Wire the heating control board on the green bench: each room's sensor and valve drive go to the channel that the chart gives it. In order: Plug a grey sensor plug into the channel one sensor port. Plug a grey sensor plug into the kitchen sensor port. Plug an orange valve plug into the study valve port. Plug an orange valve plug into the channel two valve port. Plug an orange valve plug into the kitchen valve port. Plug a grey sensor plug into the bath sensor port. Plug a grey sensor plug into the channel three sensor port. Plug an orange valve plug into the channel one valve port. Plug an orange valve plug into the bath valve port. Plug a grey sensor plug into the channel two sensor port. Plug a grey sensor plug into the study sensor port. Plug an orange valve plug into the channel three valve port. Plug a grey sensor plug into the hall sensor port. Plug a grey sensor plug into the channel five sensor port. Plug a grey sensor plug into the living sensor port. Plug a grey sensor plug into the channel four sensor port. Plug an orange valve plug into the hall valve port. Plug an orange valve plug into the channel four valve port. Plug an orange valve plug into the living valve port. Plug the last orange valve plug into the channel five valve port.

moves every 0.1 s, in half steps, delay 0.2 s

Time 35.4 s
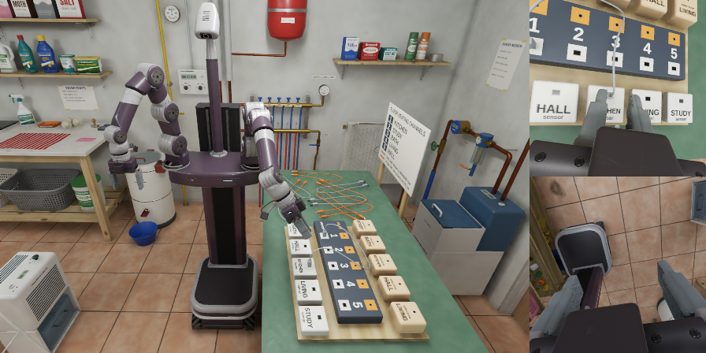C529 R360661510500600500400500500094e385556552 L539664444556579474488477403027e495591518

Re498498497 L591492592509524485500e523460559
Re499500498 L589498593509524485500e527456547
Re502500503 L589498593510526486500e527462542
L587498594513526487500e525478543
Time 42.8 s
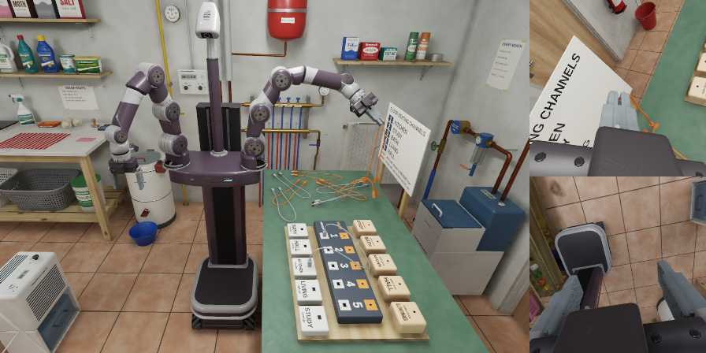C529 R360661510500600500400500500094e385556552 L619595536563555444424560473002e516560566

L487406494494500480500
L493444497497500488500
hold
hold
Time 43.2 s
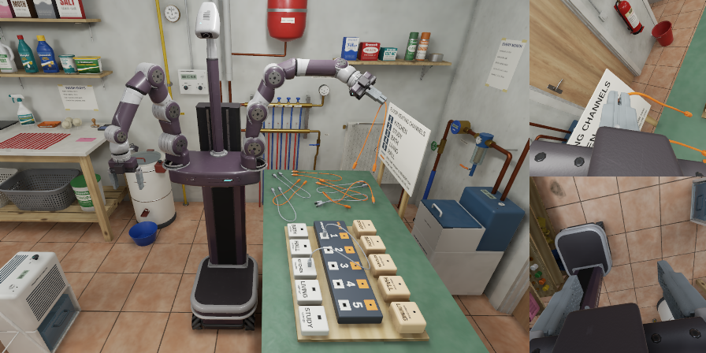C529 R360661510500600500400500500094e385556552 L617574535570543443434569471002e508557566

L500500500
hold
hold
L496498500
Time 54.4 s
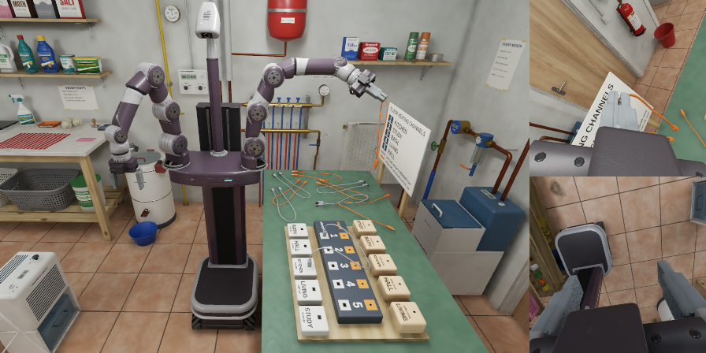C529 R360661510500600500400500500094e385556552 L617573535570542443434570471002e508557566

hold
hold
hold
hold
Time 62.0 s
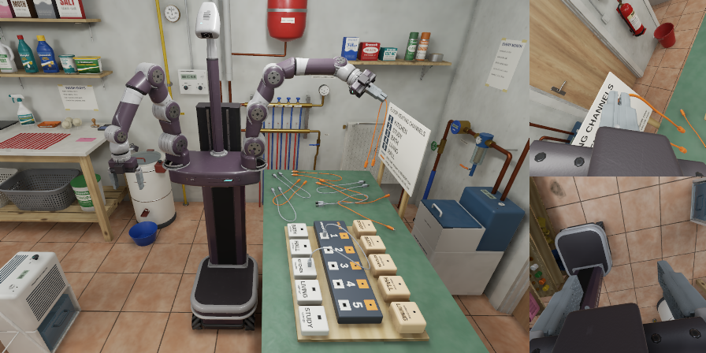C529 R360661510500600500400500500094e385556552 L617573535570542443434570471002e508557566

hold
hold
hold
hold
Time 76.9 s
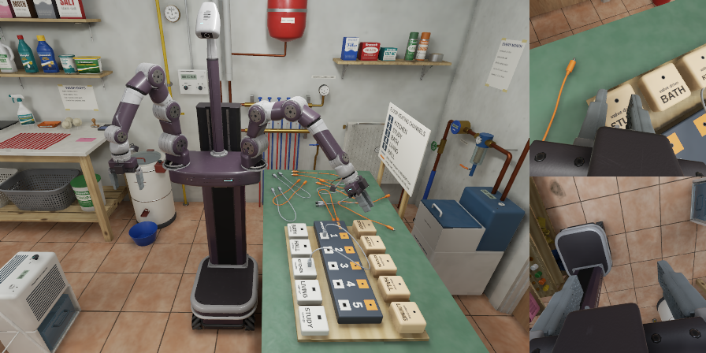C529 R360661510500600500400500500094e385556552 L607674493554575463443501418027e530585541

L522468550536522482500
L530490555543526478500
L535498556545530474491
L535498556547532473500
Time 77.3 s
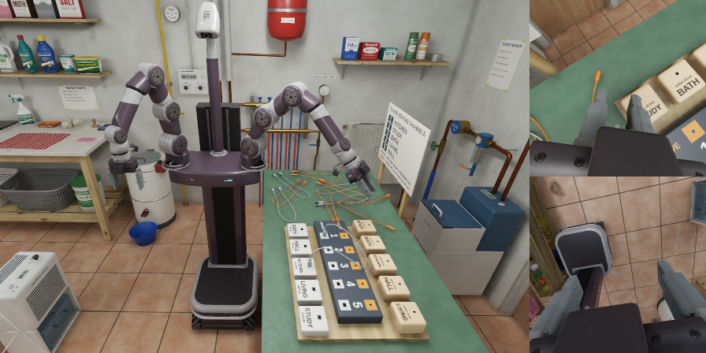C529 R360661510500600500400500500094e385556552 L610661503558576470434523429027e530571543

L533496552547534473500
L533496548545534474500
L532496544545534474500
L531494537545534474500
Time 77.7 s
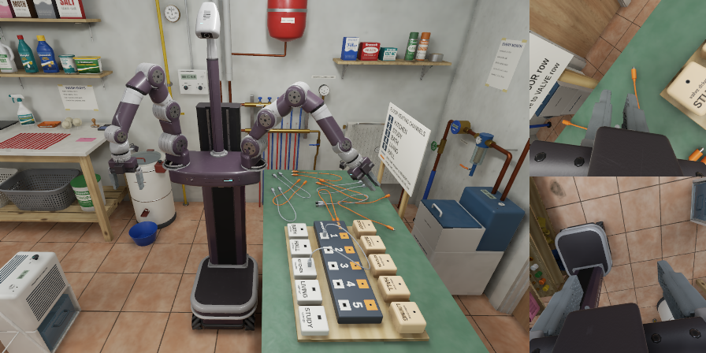C529 R360661510500600500400500500094e385556552 L618660514567572479428556459018e532571545

Re500498500 L529496534543536475500e507516512
L528496530542536473500
L523494526541536474500
L521494518542538476500
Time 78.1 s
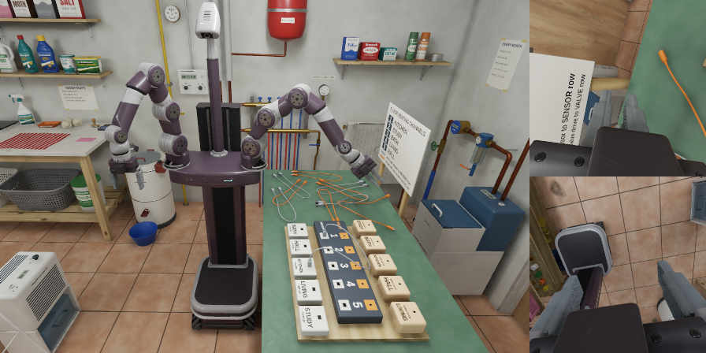C529 R360661510500600500400500500094e385556552 L625660521574565482434575499018e535574548

L518496514542540476500
L515496509539540476500
L512494504537540477500
L507494500537542477500
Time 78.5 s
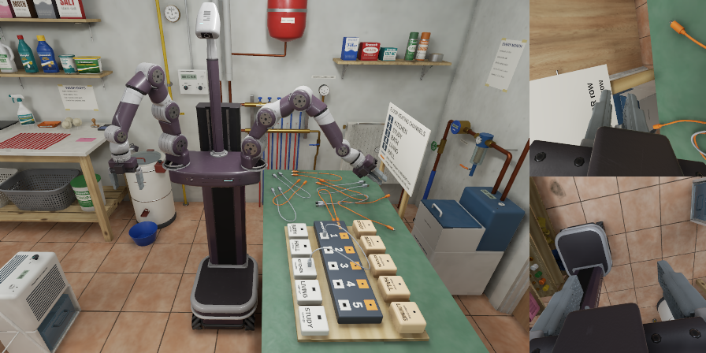C529 R360661510500600500400500500094e385556552 L630659524580556478455580540018e537576550

L503496498537544477500
L497496495534544476500
L493496493533546477500
L486498490532546480500
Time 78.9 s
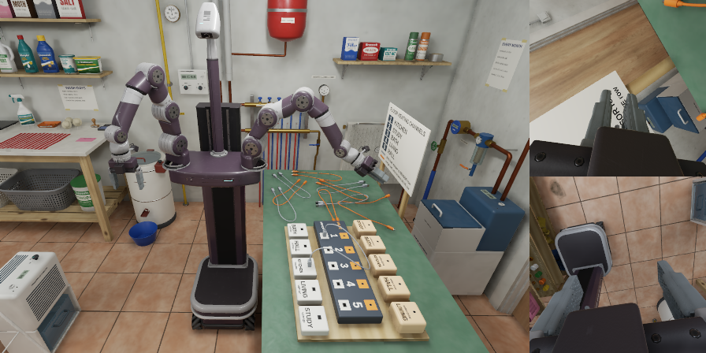C529 R360661510500600500400500500094e385556552 L631659524581550469481572567018e539578553

L481498488532548480500
L473498487529550479500
L467498485528550480500
L461498487526552481500
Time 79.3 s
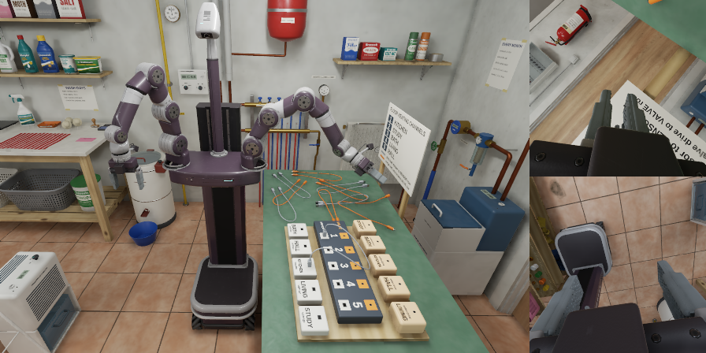C529 R360661510500600500400500500094e385556552 L629658522575547454518553583018e541579557

L455498488525554480500
L447500491523554481500
L441500492522554482500
L434502497519556486500
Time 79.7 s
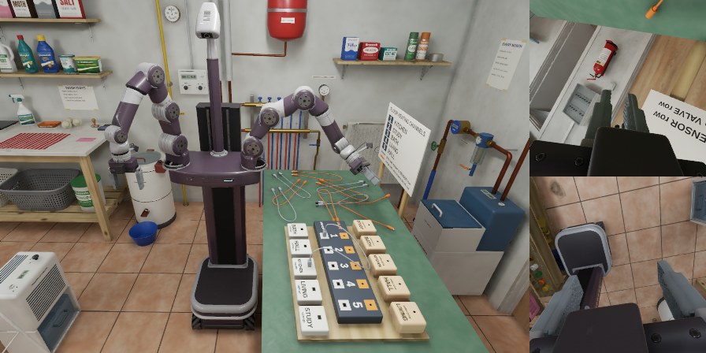C529 R360661510500600500400500500094e385556552 L620659519559548435560528575018e541579560

L427506501518558487500
L422522507515560486500
L418544512513560487500
L417568514511556491500
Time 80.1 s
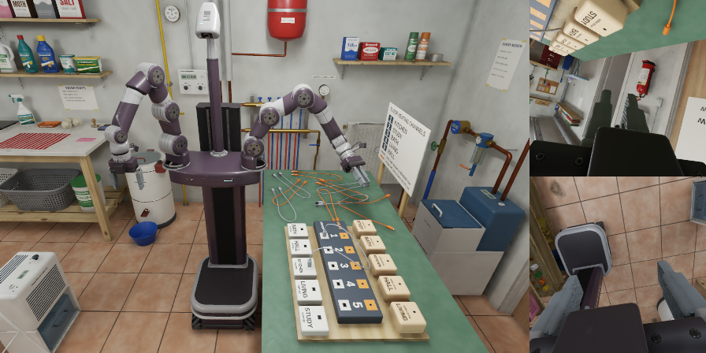C529 R360661510500600500400500500094e385556552 L608659518539552424585512552018e540577564

L422588518507550493500
L436600522504540495500
L453604523503526498500
L468594520503514498500
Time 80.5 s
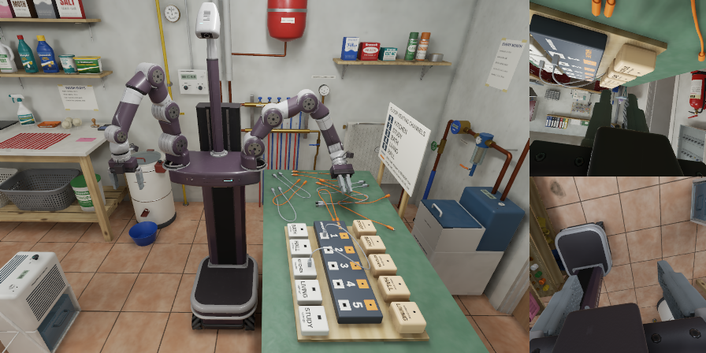C529 R360661510500600500400500500094e385556552 L589676522509556418599501511018e545584568

L480580517502506499500
L489550512
L494520506
hold
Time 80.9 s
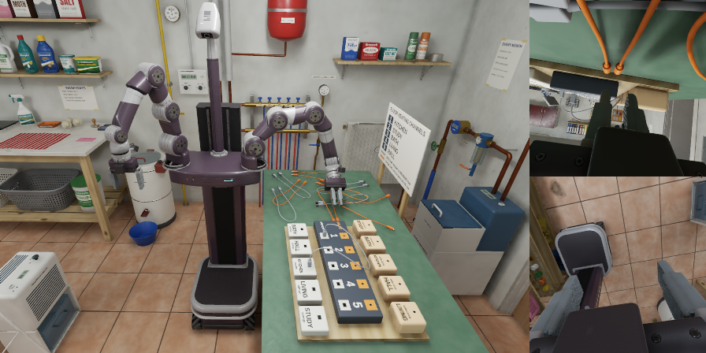C529 R360661510500600500400500500094e385556552 L584694526501557418600500501018e553598572

hold
hold
hold
L502508477500502500500
L505516455
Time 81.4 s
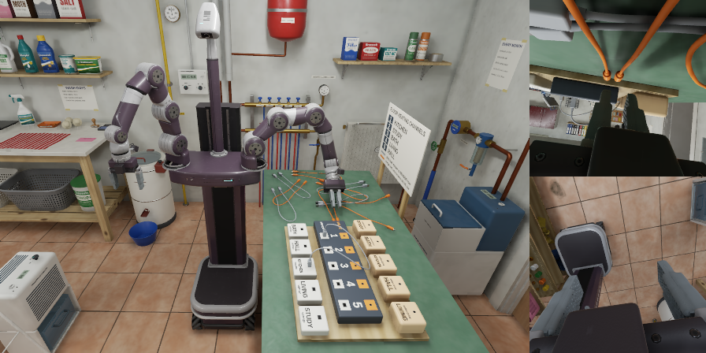C529 R360661510500600500400500500094e385556552 L583696527501557418600500502018e554600572

L504520450503502501500
L502520461
L500520474
L500518486
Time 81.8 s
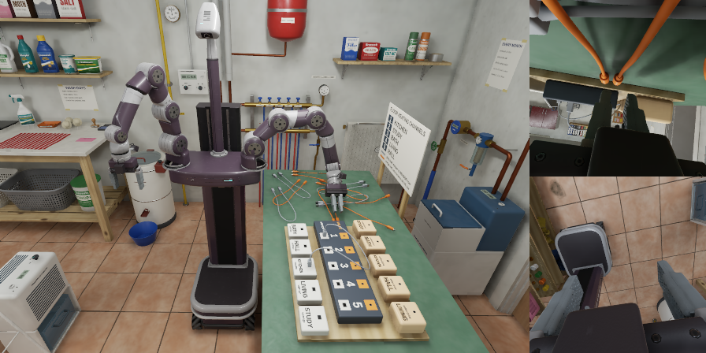C529 R360661510500600500400500500094e385556552 L584698521500557418600500500018e556603567

L500516493
L498514497
L495510496500502500500
L499502498500500500482
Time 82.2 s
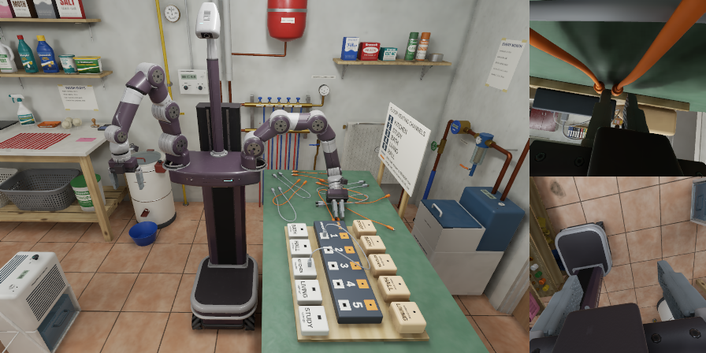C529 R360661510500600500400500500094e385556552 L585703516500558418600500500018e557606564

hold
L498496501
hold
hold
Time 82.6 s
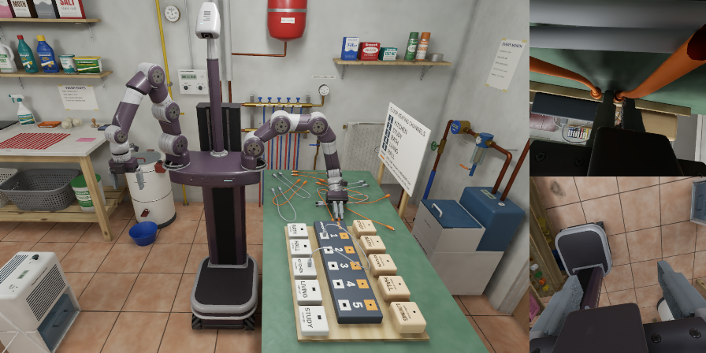C529 R360661510500600500400500500094e385556552 L585704515499558418600501500012e558607564

hold
hold
L499464498499500498500
L501432497
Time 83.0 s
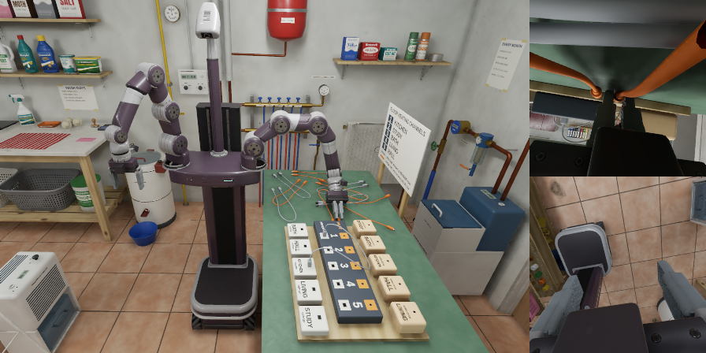C529 R360661510500600500400500500094e385556552 L585704515500558418600501500012e558607564

L501426497500496507500
L498440497503490519500
L501452497503482531500
L501458497506476539500
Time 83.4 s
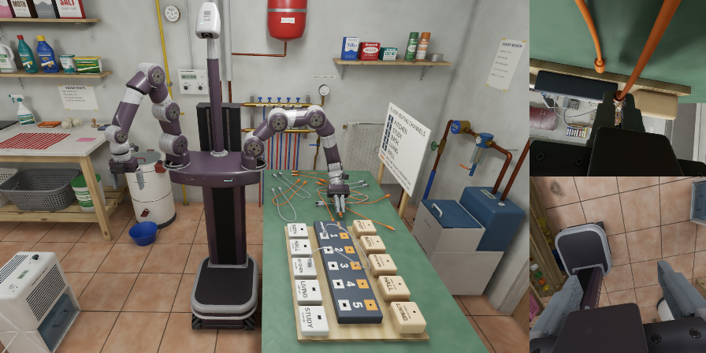C529 R360661510500600500400500500094e385556552 L585696515501558418600500501012e554599564

L501458497507472545500
L499456498508468547500
L499458498508466547500
L500458500508466547500
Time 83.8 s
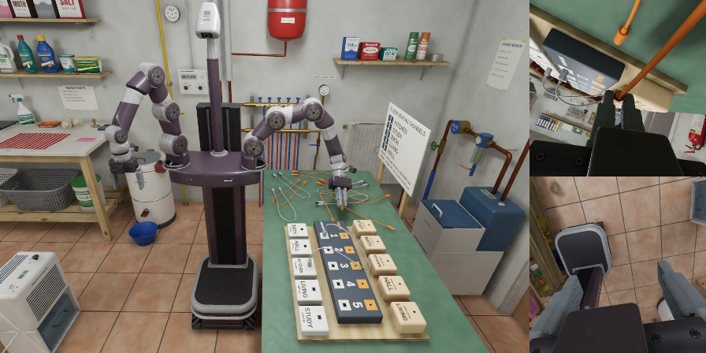C529 R360661510500600500400500500094e385556552 L586685514498561421594528519012e550590563

L502456499508466547500
L502456496508466547500
L503458493510464546500
L506458491510464546500
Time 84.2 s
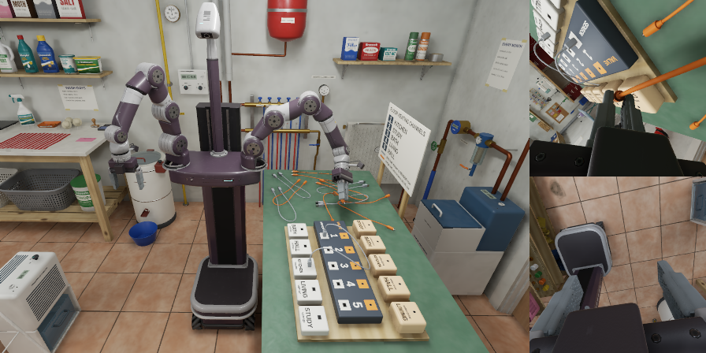C529 R360661510500600500400500500094e385556552 L586676514496565424572555543012e547583562

L510460489512462545500
L513464487512462545500
L517468482511462543500
L521472480511462543500
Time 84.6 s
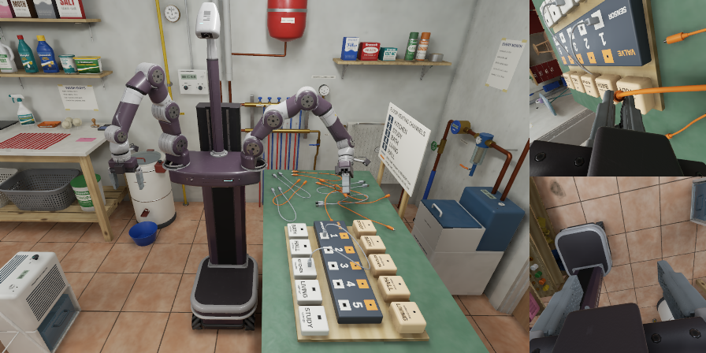C529 R360661510500600500400500500094e385556552 L587668513493568427541568560012e543579560

L526478477512460542500
L526484474512460542500
L528490473511458540500
L527496471513458539500
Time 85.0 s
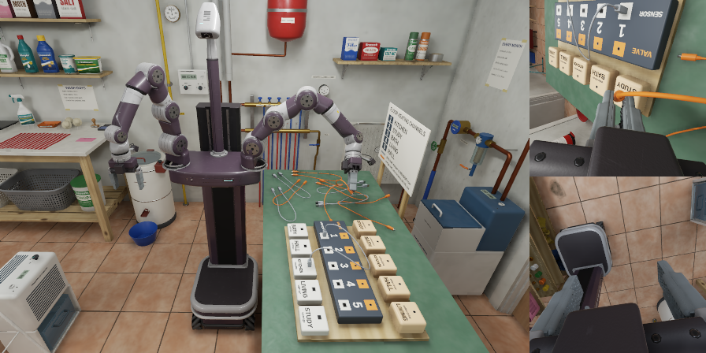C529 R360661510500600500400500500094e385556552 L592662508490573432495568573012e544578557

L528502473513458539500
L528506473513458539500
L526512474515456538500
L525516475515456535500
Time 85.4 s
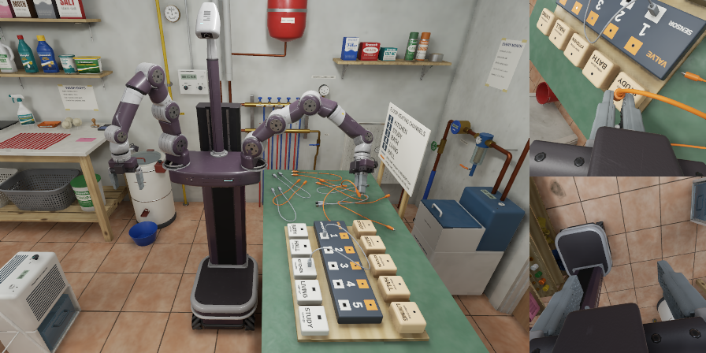C529 R360661510500600500400500500094e385556552 L598661502488576436454553572012e547582552

L521522477515456535500
L519526481513456536500
L515530486514458534500
L511530491513462528500
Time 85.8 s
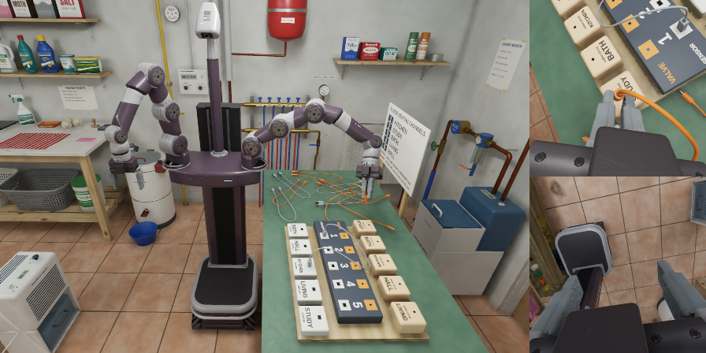C529 R360661510500600500400500500094e385556552 L604665497485579441422528557012e552590548

L507532493511470521500
L505536492508478516500
L506548491503488508500
L507556493
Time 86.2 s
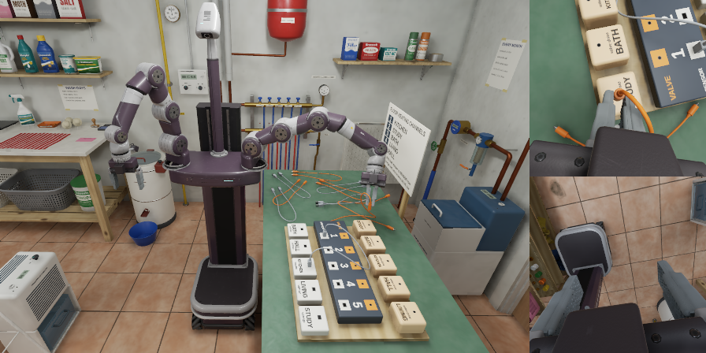C529 R360661510500600500400500500094e385556552 L607671494484581444407507537012e556597545

L505540497
hold
hold
hold
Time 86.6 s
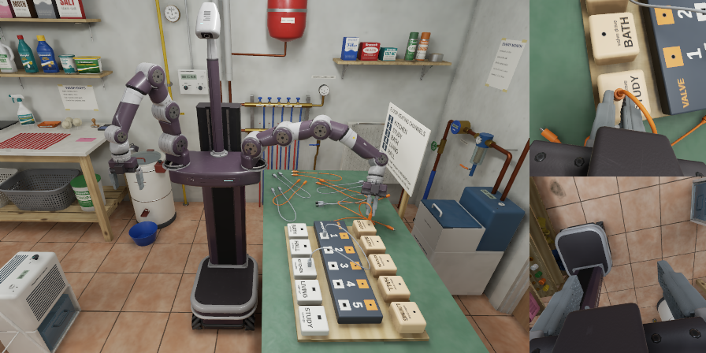C529 R361661510500600500400500500094e385556552 L609682492483582445405500530012e559605543

hold
L498500501501500502500
L498502501
L500506500497498502500
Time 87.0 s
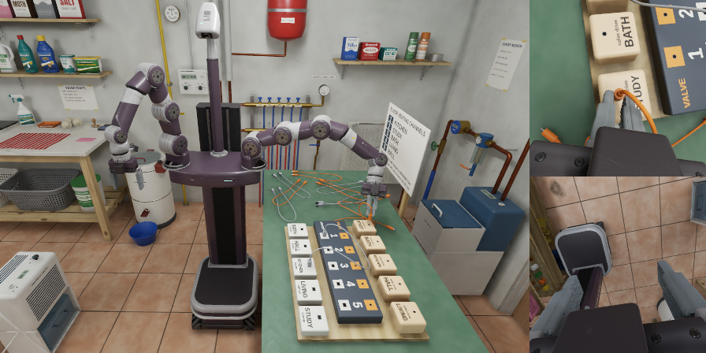C529 R360661510500600500400500500094e385556552 L608682492484582445404501530012e559605543

L500506500
L498508501497498502500
L498508501497500502500
L500508500
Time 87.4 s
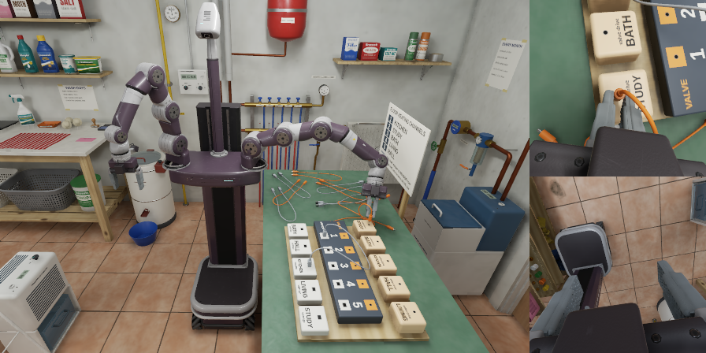C529 R360661510500600500400500500094e385556552 L609684492483581444404500529012e560606543

L500506500498500501500
L498506501
L497508502
L497508502
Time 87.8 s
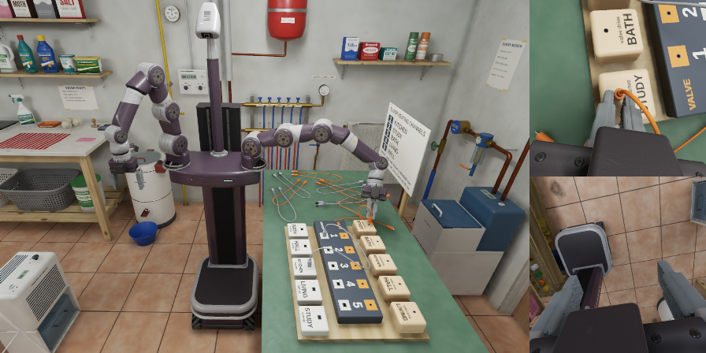C529 R360661510500600500400500500094e385556552 L609686492482580443404499529012e561609544

L497510502
L497512502
L497514502
L497514502
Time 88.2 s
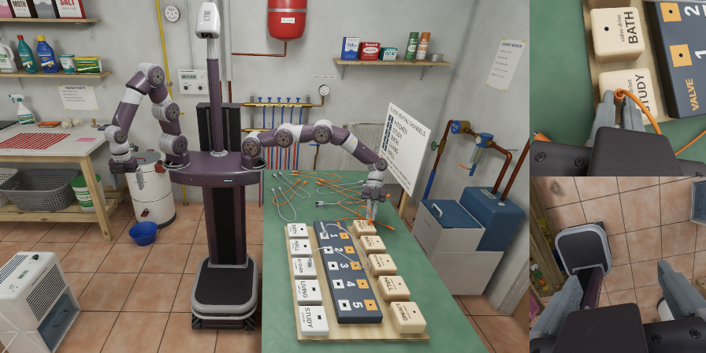C529 R360661510500600500400500500094e385556552 L609687492482579442404499528012e561610544

L497516502
L495518503
L495520503
L494520502
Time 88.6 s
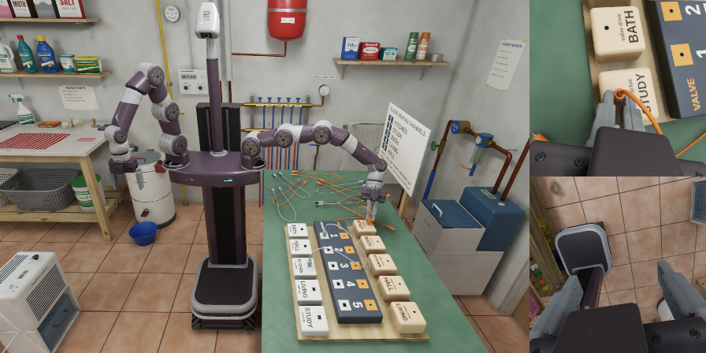C529 R360661510500600500400500500094e385556552 L609688492482579441404500528012e561611544

hold
hold
L497508502
L499502503504500502515
hold
